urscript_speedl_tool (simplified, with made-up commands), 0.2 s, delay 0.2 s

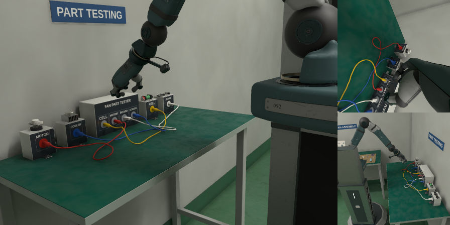R -139 169 987, -1 71 71, -91 29 -30, 12, tips 18 27 107, 17 66 108, 6 43 74. Base. Camera 1148, -1 24 97, 100 3 0

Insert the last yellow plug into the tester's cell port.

speedl(in_tool([0.001, 0.002, -0.002, 0.00, 0.00, 0.00]), a=5)
rq_move(221)
set_thumb([0.000, 0.000, 0.000])
set_index([0.000, 0.000, 0.000])
set_middle([0.000, 0.000, 0.000])
set_base([0.000, 0.000, 0.00])
